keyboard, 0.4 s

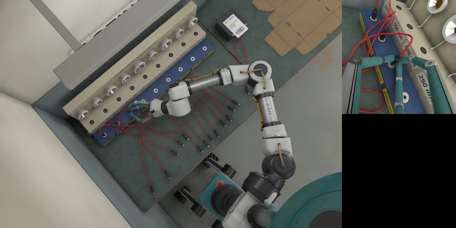R -205 1449 285, -83 55 5, 3 -4 100, 4, tips 0 -17 197, 3 2 199, -3 2 199. Base. Camera 1525, 0 98 18, 100 0 0

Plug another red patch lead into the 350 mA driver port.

> f2 z58
